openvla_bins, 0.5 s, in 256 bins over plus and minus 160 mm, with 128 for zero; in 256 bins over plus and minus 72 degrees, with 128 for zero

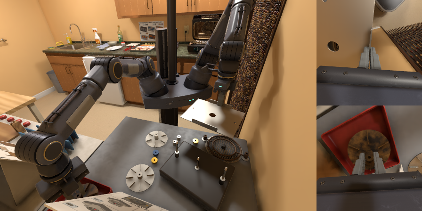R -254 281 454, 6 83 56, 64 -46 62, 19. L 279 -12 646, 7 83 56, 63 -47 62, 3. Base. Camera 539, -6 -83 -56

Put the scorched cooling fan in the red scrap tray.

126 149 143 128 128 128 0 128 128 128 128 128 128 0 128 128 128
